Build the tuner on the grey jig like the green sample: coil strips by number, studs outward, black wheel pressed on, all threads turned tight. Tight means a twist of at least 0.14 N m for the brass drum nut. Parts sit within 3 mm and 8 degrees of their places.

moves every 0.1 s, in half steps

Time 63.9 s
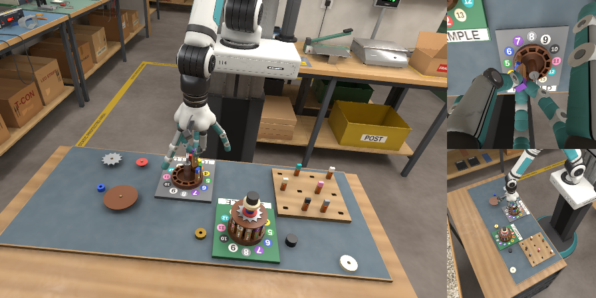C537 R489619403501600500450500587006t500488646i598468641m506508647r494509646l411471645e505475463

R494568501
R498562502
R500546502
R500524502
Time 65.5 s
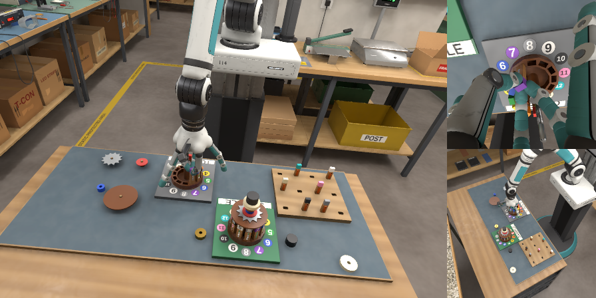C537 R488635403500600500455500589006t500488646i598468641m506508647r494509646l411471645e502484452

R498506502
R500506502
R500506502
R500506502t500509495i501500499m496492495r504494496
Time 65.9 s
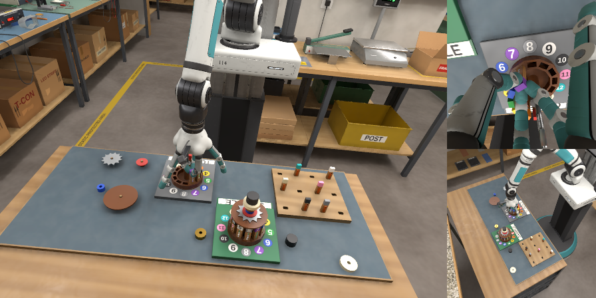C537 R488636403500600500455500589006t500488646i598468641m506508647r494509646l411471645e502485451

R498506502t500503498m499497498r501498498
Rt500499500i501500500m500501500r500501500
hold
R500498502t500499500m501501500r500501500
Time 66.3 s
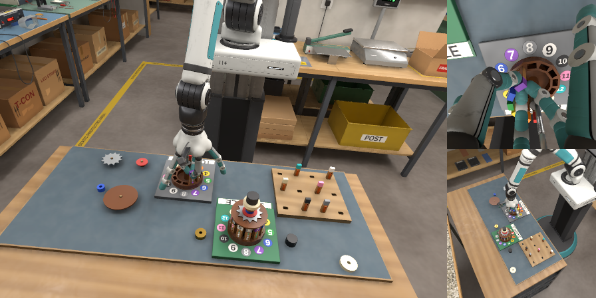C537 R488637403500600500455500589009t500487647i597469642m507510647r493510646l411471645e502485451

Rr499501500
Rt500497500i500499500m502502500r498502500
Rt500493500i505498497m504506500r496505500l492498496
Rt500494500i509497493l485495491
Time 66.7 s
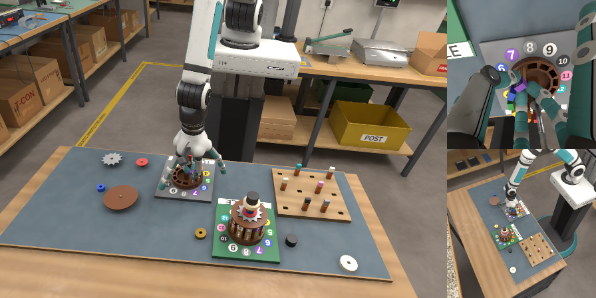C537 R488637403500600500455500589014t500483647i599468640m509511647r491512646l410470645e502485451

R500484502t500497500i507498495l484495490
R500462502i510497492m501502500l486495490
R498440502l490497493
R498424502i507498494l493498494
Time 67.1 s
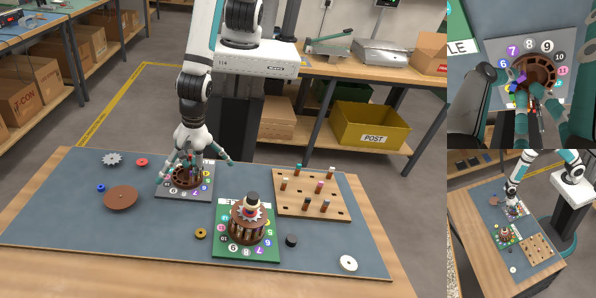C537 R488630403500600500455500589022t500480647i609465633m511516647r489515646l392465633e503481455

R502422500500498500500l496499496
R508430499500494500500
R526446497500480500500l498499498
R548462495500462500500
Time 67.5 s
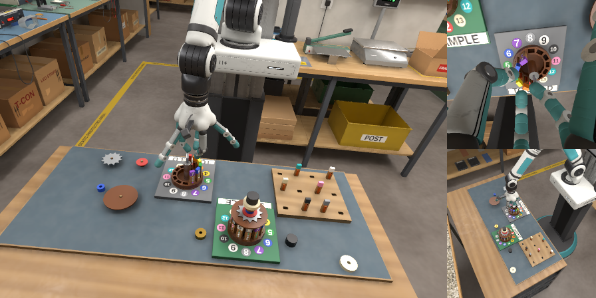C537 R491616403500600499449500586022t500480647i612464630m511516647r489516646l388464629e507473464

R575478490502442500500
R597490485502426500500
R611502484500414500500
R615508483500410498500
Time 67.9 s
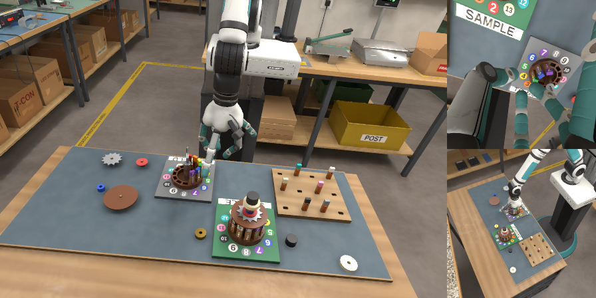C537 R510613400499600500413499549022t500480647i612464630m511516647r489516646l387463629e516472465

R617514483500410498500
R617520483500410498500
R617526483500408498500
R615528483500408498500
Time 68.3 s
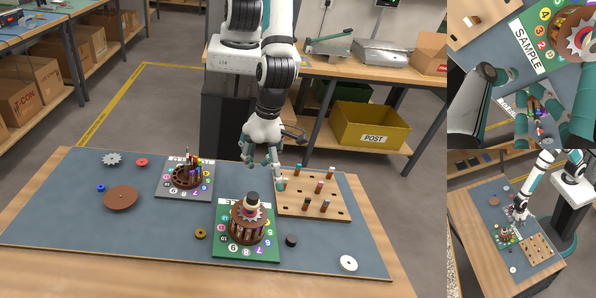C537 R536618395499600500401499484022t500480647i612464630m511516647r489516646l387463629e527476459

R615530483500410498500
R615530483500410498500
R617530483500408498500
R617530483500408498500
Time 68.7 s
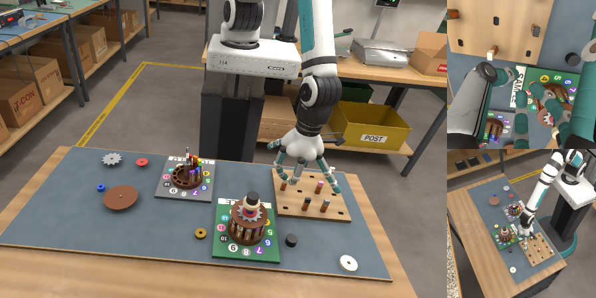C537 R561624391499600500434500425022t500480647i612464630m511516647r489516646l387463629e540484453

R609528486500414498500
R599526487500422498500
R577522489500438498500
R553518492500458498500
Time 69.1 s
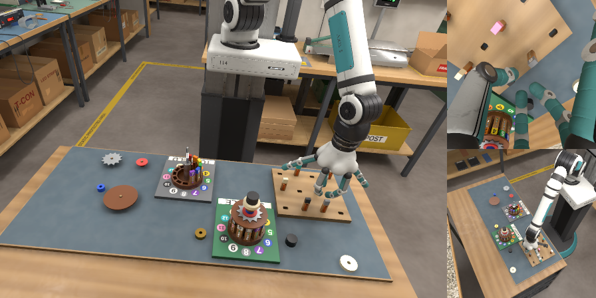C537 R583631388499600500485500401022t500480647i612464630m511516647r489516646l387463629e551493449

R528512497500476498500
R510506501
R500502500498498498500
R498500500
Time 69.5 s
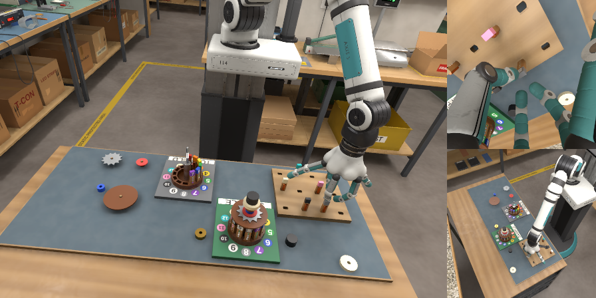C537 R587633387500600500497500400022t500480647i612464630m511516647r489516646l387463629e553495448

hold
hold
R498504502
R498512502
R498520502
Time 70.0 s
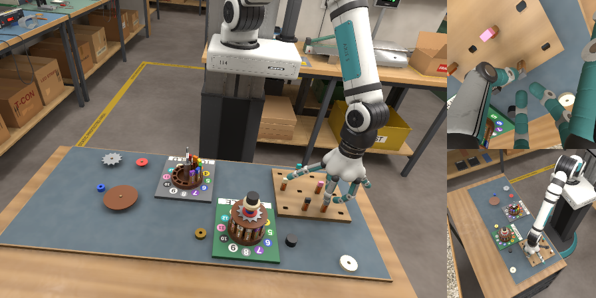C537 R587634387500600500496500400022t500480647i612464630m511516647r489516646l387463629e554496448

R498522500
R498524502
R496524502t500502500m499498500r501499500
R498516502t500505500m497496500r503496500
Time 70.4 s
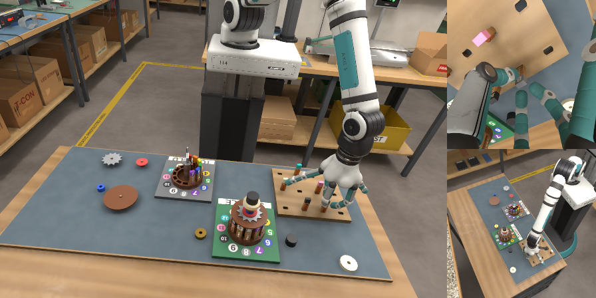C537 R587640387500600500496500400022t500481647i612464630m511515647r489515646l387463629e555500446

R498508502m497496500
Rt500505500m497496500r503496500
Rt500505500m497495500r503496500
Rt500505500m497495500r503496500
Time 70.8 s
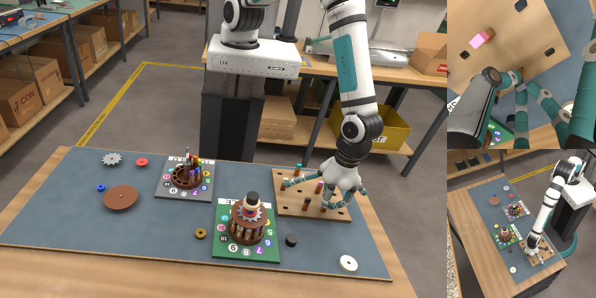C537 R587641387500600500496500400011t500487647i612464630m508511647r492511647l387463629e555500445

Rt500505500m496495500r503496500
Rt500503498m498497498r502498498
Rt500507495i499500501m495494495r504494495l503501503
Rt500512492i495501504m493490492r507491493l505502505
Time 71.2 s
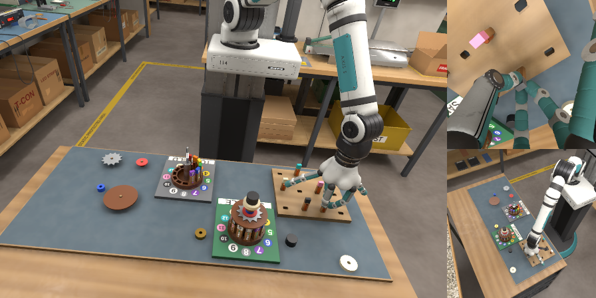C537 R587641387500600500496500400008t500488648i612464630m507509648r493510647l387463629e555500445

Rt500514492i492502506m492490492r507490493l506502505
R498494502m493490493l506502505
R498474502i494502505l506502505
R494452503500502500500i494502504l506502505
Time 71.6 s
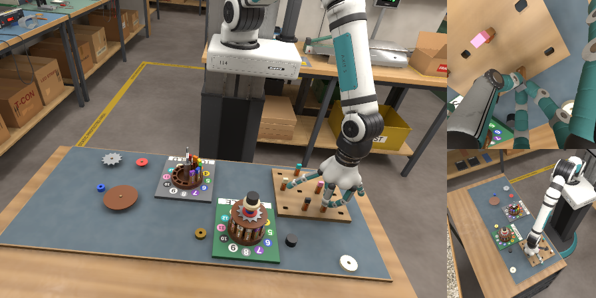C537 R587639387500600500496500400006t500489646i604466636m506509647r493509646l394465635e555499446

R484434504500512500500i494502504l506502504
R468424506500526500500i494502504l506502504
R445422508500546500500i493502504l506502504
R423426513502564500500i493502504l507502504
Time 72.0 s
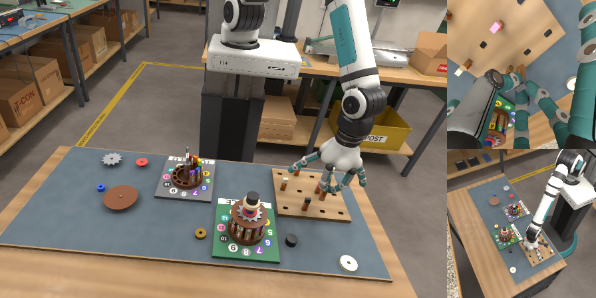C537 R580624388500600499477499403006t500489646i597468641m506509647r493509646l401468640e549488452

R407436514502580500500i494502503l507502504
R399448517500588500500i495502502
R395458518500590500500l504502502
R395464518500590502500
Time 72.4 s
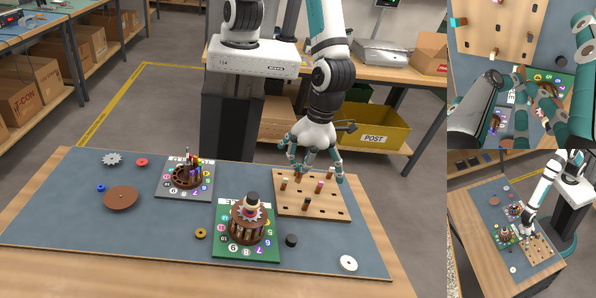C537 R560613391501600499424500435006t500489646i590471644m506509647r493509646l408470644e536477460

R395472516502590502500
R395478516502590500500
R393482518500592500500
R393486518500590502500
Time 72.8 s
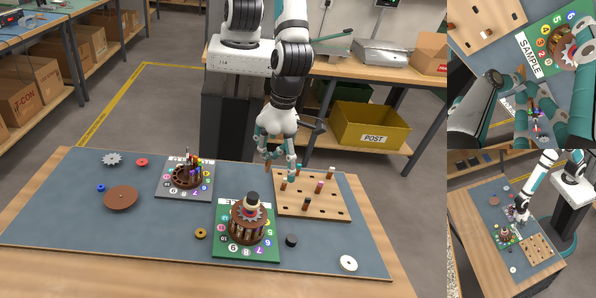C537 R537608394501600500400501497006t500489646i589471645m506509647r493509646l410471645e526472465

R395490516500590502500
R395494516500590502500
R395498518500590502500
R395504518500590502500
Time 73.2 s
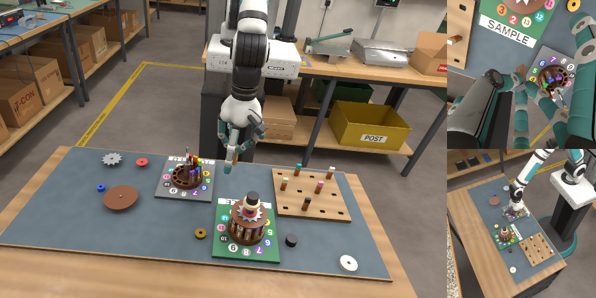C537 R515607398500600500420500560006t500489646i589471645m506509647r493509646l410471645e517470468

R395510516500590500500
R397516518500590500500
R403522517500584502500
R415530514500574502500
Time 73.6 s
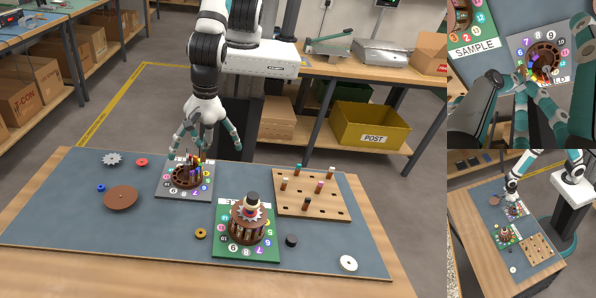C537 R493610401501600500474500597006t500489646i589471645m506509647r493509646l410471645e508471467

R437542509500554502500t500513492i500500501m494489493r506491494l501500500
R460554506500534502500
R480566504500516502500
R494572503500506500500
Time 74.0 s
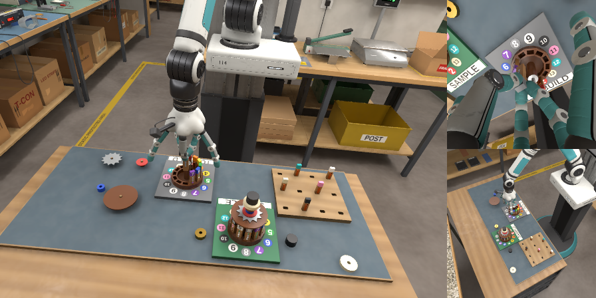C537 R483622402500600500503500600006t500489646i590471645m506509647r493509646l411471645e502477460

R498564504
R500546502
R500522502
R500506502
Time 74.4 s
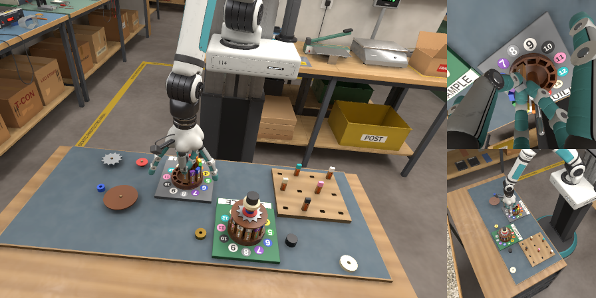C537 R483633402501600501504499600006t500489646i590471645m506509647r493509646l411471645e500483453

hold
hold
hold
R498500502
R498500502498502500500
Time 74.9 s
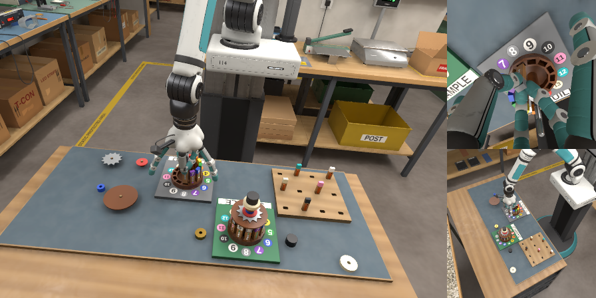C537 R483633402500600500504500600006t500489646i590471645m506509647r493509646l411471645e500483453

R498502502
R498504500500502500500
R498506500
R500508502
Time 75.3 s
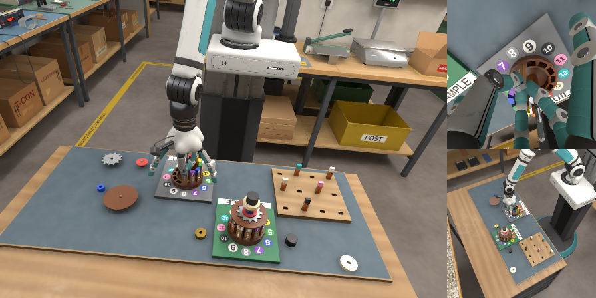C537 R483634402500600500505500600006t500489646i590471645m506509647r493509646l411471645e499484452

R500508504
R500506502
R500506502
R500506502
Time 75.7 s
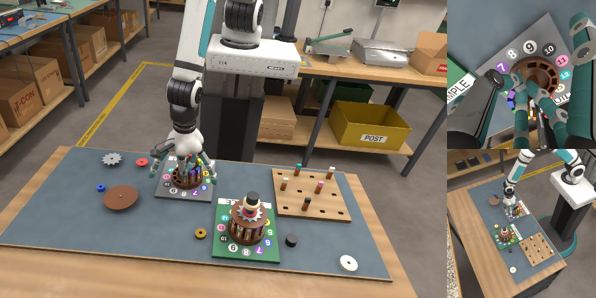C537 R483636402500600500505500600006t500489646i590471645m506509647r493509646l411471645e499485451

R498506502
R498506502t500510494m496492495r504493496
R500504502t500503498m499497498r501498499
R500502502t500499500m500501500r500501500
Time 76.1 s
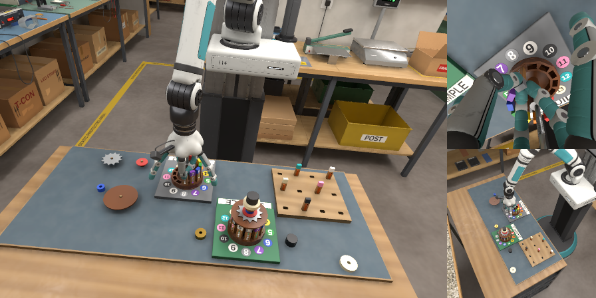C537 R483637402500600500505500600007t500488647i590471645m507509647r493509647l411471645e499486450

hold
Rm500501500r499501500
Rt500499500m501501500
Rt500497500m502502500r498502500
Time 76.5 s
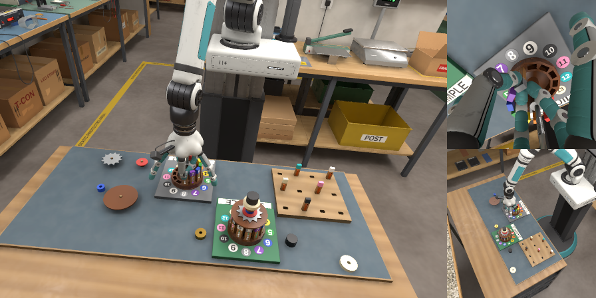C537 R483637402500600500505500600010t500487647i590471645m507511647r492511647l411471645e499486450

Rt500493499i508497496m505506499r496505499l492497496
R500492502t500494500i513496492r496505500l487496493
R500470502t500496500i516495489m503504500r498504500l487496492
R500444502i513496490l487496491
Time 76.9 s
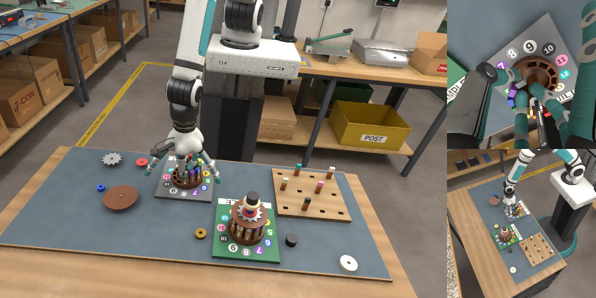C537 R483633402500600500505500600023t500481647i603467637m512516646r489516646l399467638e499485452

R498424502i511496491l489496492
R500416502500498500500i508497494
R506420503500496500500l495498495
R517432504500488500500
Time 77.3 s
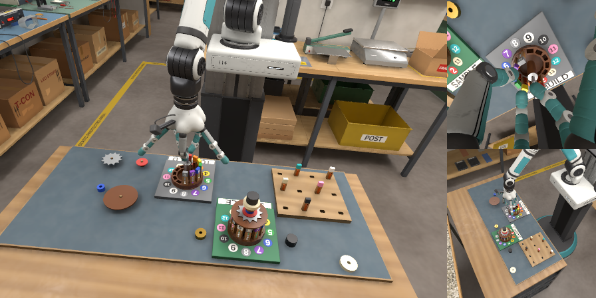C537 R484619402500600499504501600023t500480647i612463630m512516647r489516646l389464631e503475462

R539450508502470500500i501500499l498500498
R564468513502450500500l496499496
R591484520500430500500l496499496
R607494522500418500500
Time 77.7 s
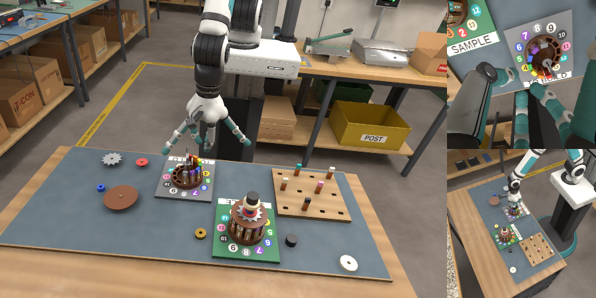C537 R497611405500600500469500595023t500480647i613463629m512516647r489516646l390464632e510470469

R615502523500412500500l496499496
R617510523500410498500l496499496
R618518525500408498500
R618522525500408498500
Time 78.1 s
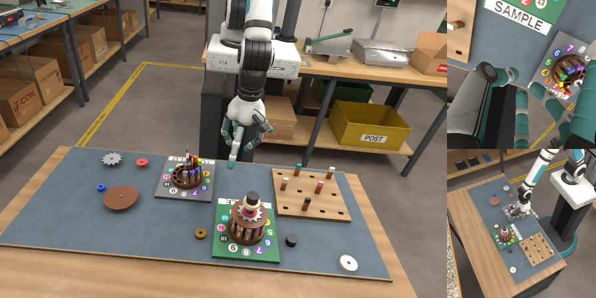C537 R522613409499600500417499555023t500480647i613463629m512516647r489516646l390464632e520469470

R618524525500408498500
R618528525502410498500
R618530525502410498500
R618530525500408498500
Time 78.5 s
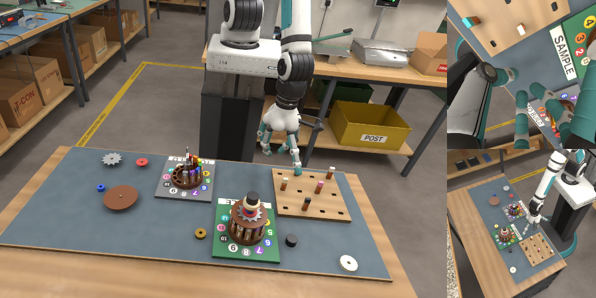C537 R551620415499600500402499482023t500480647i613463629m512516647r489516646l390464632e532471468

R618532525500408498500
R617532523500410498500
R619530523500410498500
R619528523502408498500
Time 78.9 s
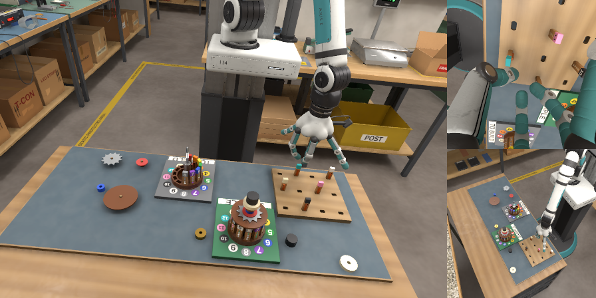C537 R576627419499600500435499424023t500480647i613463629m512516647r489516646l390464632e546476465

R615526523502410498500
R607524522500416498500
R589518518500430496500
R566514515502448498500
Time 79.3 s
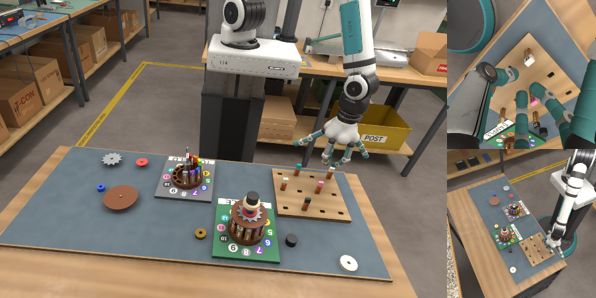C537 R596631423499600500482500402023t500480647i613463629m512516647r489516646l390464632e559483466

R537510510500470498500
R517506506500486498500
R504500502
hold
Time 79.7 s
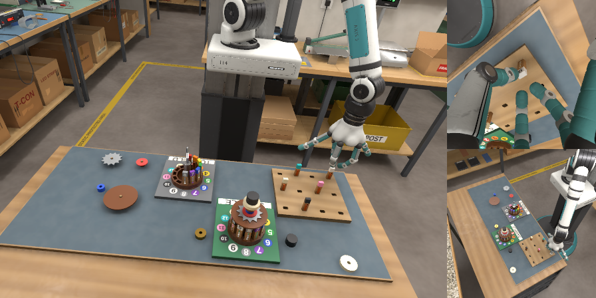C537 R602633424500600500497500400023t500480647i613463629m512516647r489516646l390464632e563485465

hold
R498506500
R500512500500498500500
R500520500
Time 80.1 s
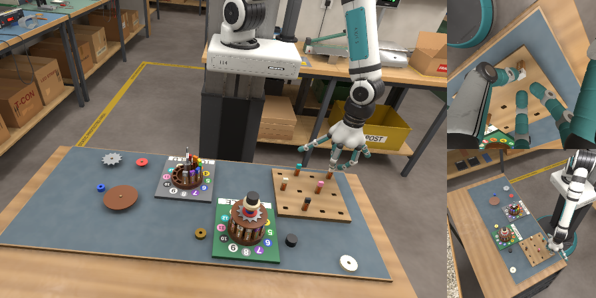C537 R602635424500600500497500400023t500480647i613463629m512516647r489516646l390464632e563486465

R498524500
R496524502
R498522502t500502500m499498500r500499500l497499497
R498516502t500505500m497496500r502496500
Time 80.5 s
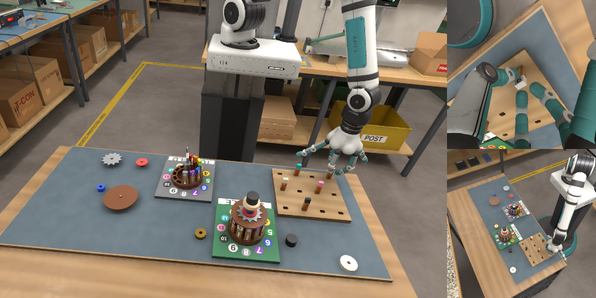C537 R602640424499600500497500400022t500481647i613463629m511516647r489516646l390464632e566490462

R498508500t500505500m497495500
Rt500505500m496495500r503496500
Rt500505500m496495500r503496500
Rt500505500m496495499r503496500
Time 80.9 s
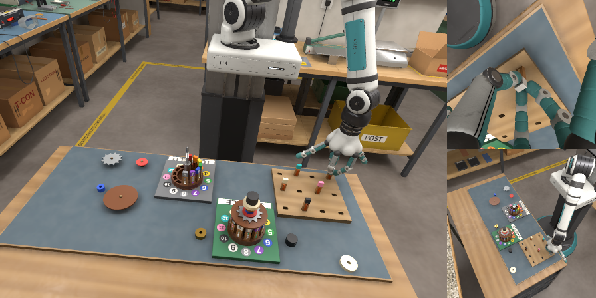C537 R602641424500600500497500400010t500487647i613463629m507510648r492511647l390464632e566491462

Rt500505500m496495499r503496500
Rt500502499m498498499r501499499
Rt500506496i498501502m496494496r503495497l499499499
Rt500511493i494502505m494491493r506492494l502500501
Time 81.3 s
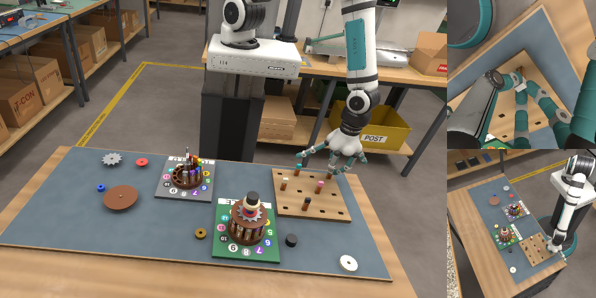C537 R602641424500600500497500400007t500488647i612464630m507509647r492510647l390464632e566491462

Rt500514491m492489492r507490493l505501504
R498494502i494502505l506502505
R498476502i494502505l506502505
R496456502500498500500i494502505l506502505
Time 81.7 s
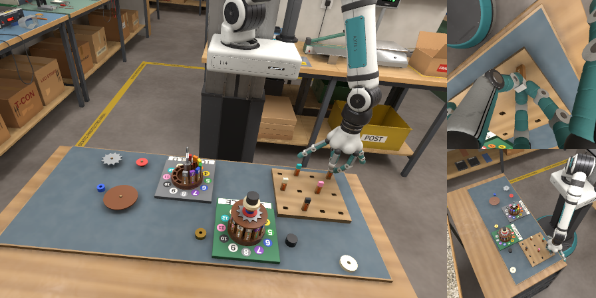C537 R602638424500600500497500400006t500489646i605466636m506509647r493509646l396466637e565489463

R484444500500490498500i494502504m493489493l506502504
R466444498500482500500i494502504
R441448493500466500500i493502504
R418452489500450500500i493502504l504502503
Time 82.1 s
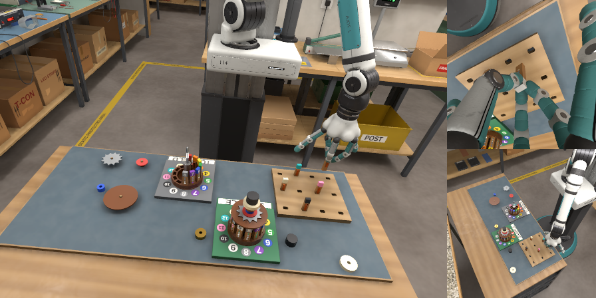C537 R593627422500600500517500401006t500489646i597469641m506509647r493509646l401468640e557481467

R400454485500440500500i493502504l505502503
R390458484500436502500i493502504
R388462484500432502500l502500501
R387464482500432500500l502500501
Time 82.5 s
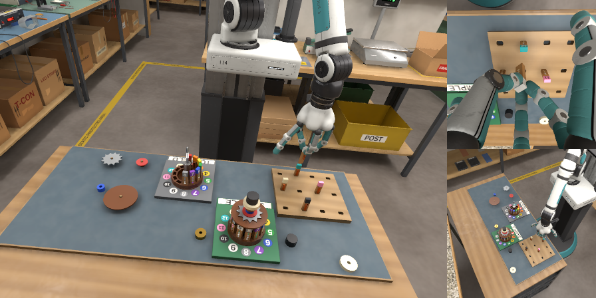C537 R570618419501600500561500421006t500489646i590471645m506509647r493509646l406469643e543473470

R387464482498432500500
R385466483498432502500
R386470485500432502500
R387472482500432502500
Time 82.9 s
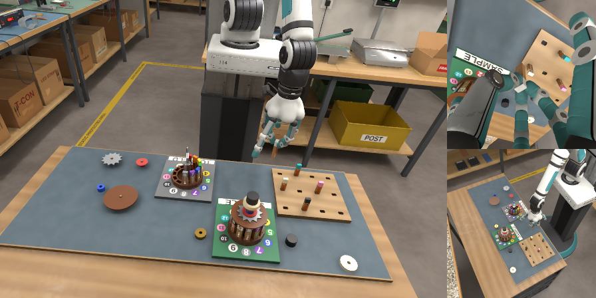C537 R546612415501600500592499460006t500489646i589471645m506509647r493509646l407469644e530468473

R387474482498430502500
R385476483498430502500
R386480485500432502500
R385484483500432502500
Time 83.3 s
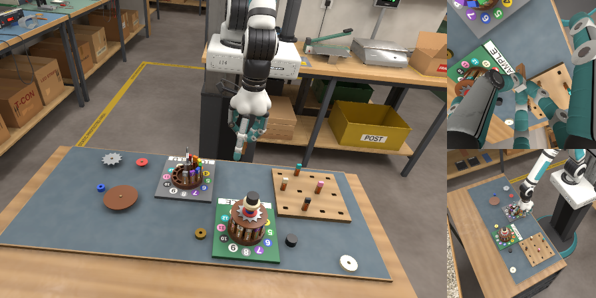C537 R525608411501600500600499504006t500489646i589471645m506509647r493509646l407469644e521466476

R385488481498432502500
R385494483498432502500
R385502483498432502500
R387510482500432502500
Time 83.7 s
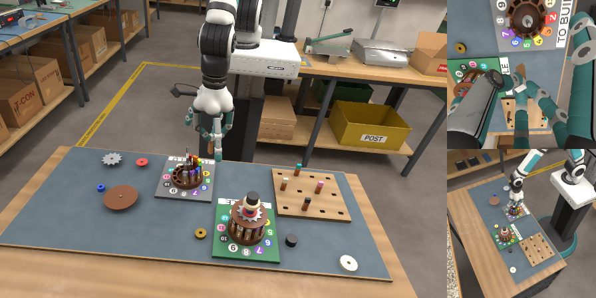C537 R497607407501600500582499557006t500489646i589471645m506509647r493509646l407469644e512467474

R396520483500436502500
R408534484498444502500
R430552490498458502500
R455566495500474502500
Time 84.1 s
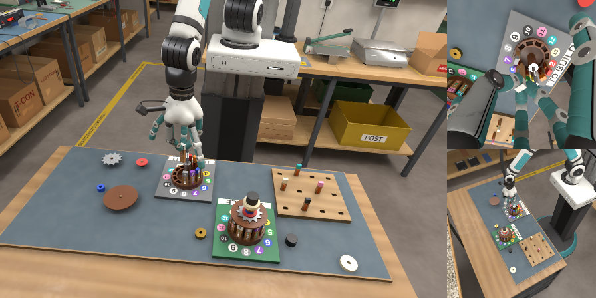C537 R481614404501600500558499581006t500489646i589471645m506509647r493509646l407469644e503473466

R480574498500486502500
R492576499
R498564502m494488492r507491493
R500546502
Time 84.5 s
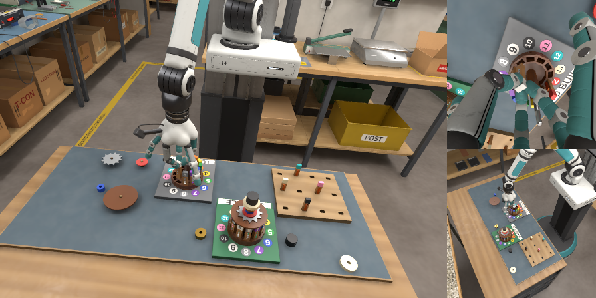C537 R478631404500600501553499585006t500489646i589471645m506509647r493509646l407469644e498482456

R502522502
R500506502
hold
hold
R500500502
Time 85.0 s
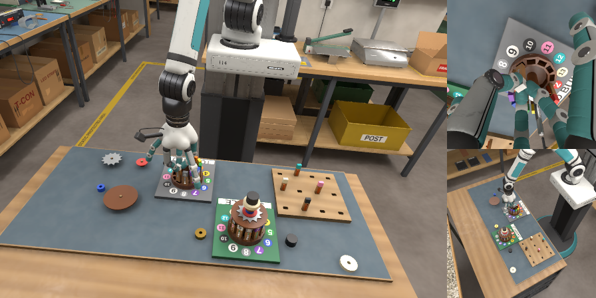C537 R478633404500600500553500585006t500489646i589471645m506508647r493509646l407469644e497483454

R500500504498504500500
R498500504498508500500
R498502502500506500500
R498506502
